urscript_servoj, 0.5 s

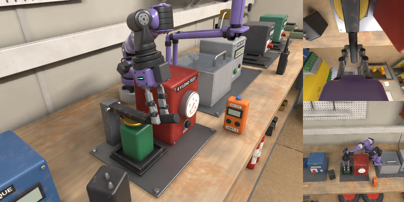R joints -55 59 18 79 97 -113, 280 351 1021, 1 23 -97, -100 0 -1, 22. Camera 612 613 1287, -67 -57 -48, -63 77 -4
servoj([-0.9532, 1.0327, 0.3188, 1.3756, 1.6967, -1.9798])
rq_move(187)

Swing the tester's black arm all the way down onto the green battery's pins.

servoj([-0.9566, 1.0521, 0.3101, 1.4070, 1.6901, -2.0095])
rq_move(119)
